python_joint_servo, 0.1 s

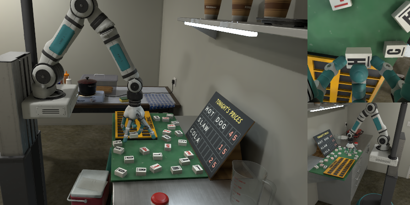R joints 9 24 127 0 29 -147, 463 -62 81, 0 0 -100, -74 67 0, 96, tips 0 -119 127, 111 -36 129, 16 22 148, 13 -17 93, -27 -9 147. Torso joints 806. Base. Camera 365 -1251 653, 15 93 -32, 99 -14 5
arm.servo_j([0.155, 0.421, 2.222, 0.002, 0.501, -2.559])
arm.gripper.move(0.096)
arm.move_thumb(0.000, -0.119, 0.127)
arm.move_index(0.111, -0.036, 0.129)
arm.move_middle(0.016, 0.022, 0.148)
arm.move_ring(0.013, -0.017, 0.093)
arm.move_little(-0.027, -0.009, 0.147)
torso.move(0.806)
base.move(0.000, 0.000, 0.000)

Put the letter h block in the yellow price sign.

arm.servo_j([0.141, 0.421, 2.222, 0.003, 0.501, -2.546])
arm.gripper.move(0.081)
arm.move_thumb(0.000, -0.118, 0.127)
arm.move_index(0.112, -0.036, 0.130)
arm.move_middle(0.006, 0.014, 0.142)
arm.move_ring(0.013, -0.016, 0.093)
arm.move_little(-0.015, -0.002, 0.142)
